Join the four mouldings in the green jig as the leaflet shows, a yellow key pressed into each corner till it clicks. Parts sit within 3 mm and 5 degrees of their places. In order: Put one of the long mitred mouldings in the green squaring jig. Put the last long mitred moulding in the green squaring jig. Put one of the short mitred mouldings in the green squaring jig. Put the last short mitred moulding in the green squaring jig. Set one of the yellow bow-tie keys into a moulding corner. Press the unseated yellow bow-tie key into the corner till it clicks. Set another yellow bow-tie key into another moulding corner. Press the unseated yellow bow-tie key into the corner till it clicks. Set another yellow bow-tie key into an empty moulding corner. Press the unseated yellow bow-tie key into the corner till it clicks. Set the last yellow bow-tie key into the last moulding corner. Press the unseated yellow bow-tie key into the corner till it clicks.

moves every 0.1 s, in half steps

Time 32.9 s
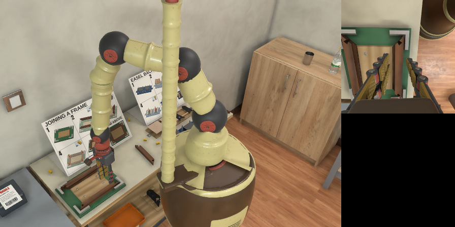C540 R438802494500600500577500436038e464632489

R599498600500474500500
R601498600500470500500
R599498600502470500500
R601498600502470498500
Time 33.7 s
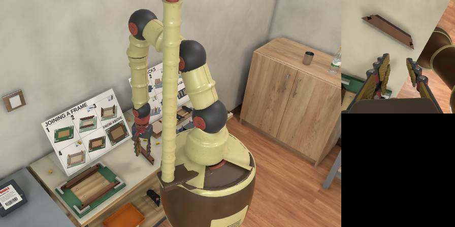C540 R477803536499600500596501472038e485630530

R594494605500470500500
R596494607500468500500
R596496607500470498500
R595496611502470498500
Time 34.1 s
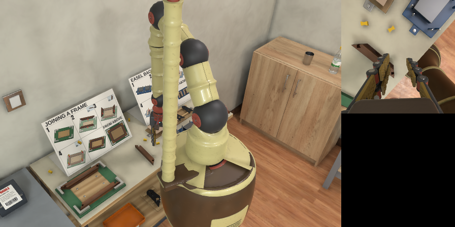C540 R497803557499600499600501493038e502630551

R594496609502470498500
R594494609502470498500
R594494609502470500500
R595494611500470500500
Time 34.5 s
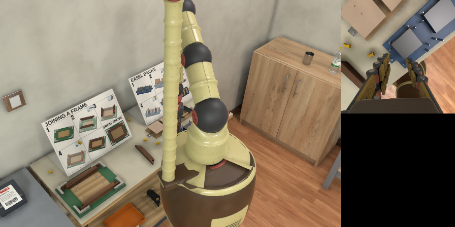C540 R516803578500600501599499514038e520630564

R596494609498468502500
R599494615498468502500
R603498612500468500500
R597500603502470498500
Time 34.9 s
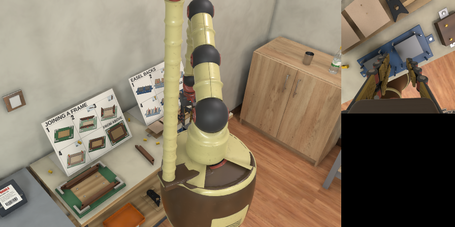C540 R535802601499600499594501535038e539633569

R595500601502470498500
R593498601502470500500
R593498601504470499500
R595498601504470499500
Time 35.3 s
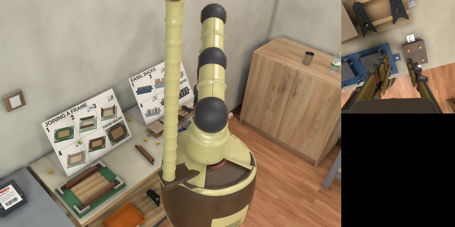C540 R555802622499600499584501554038e553641573

R595498601502472498500
R593498601502476498500
R591500600502480498500
R587506592502486500500
